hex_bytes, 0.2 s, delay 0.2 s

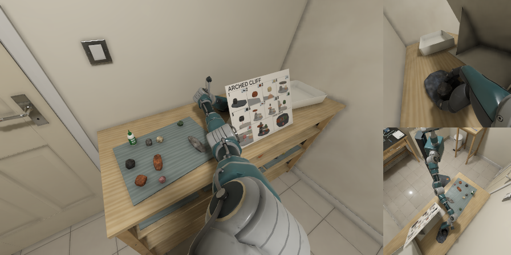R 193 499 796, 20 67 72, 96 1 -28, 50, tips 15 14 124, 24 80 126, 6 80 125, -10 40 66, -21 39 60. Base. Head -57 41. Camera 535, 0 66 75, 100 0 0

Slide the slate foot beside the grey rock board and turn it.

8008008008008008009038017D18008007D18008007D6800800800800800800800800800800800800
